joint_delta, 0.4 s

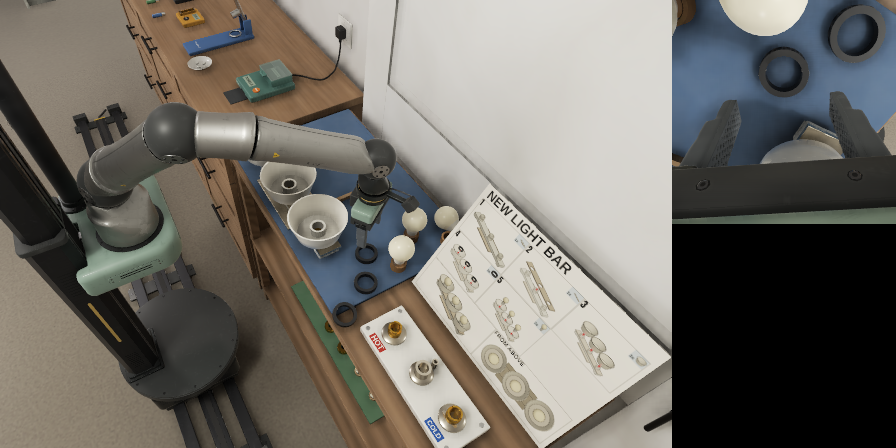R joints 61 44 41 79 -29 68 -141, 527 -351 109, 0 0 -100, -82 -57 0, 68. Torso joints 473. Base. Camera 147 -887 953, 30 55 -78, 88 -47 1

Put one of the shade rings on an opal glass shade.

R499504498503498493502500 B500500500
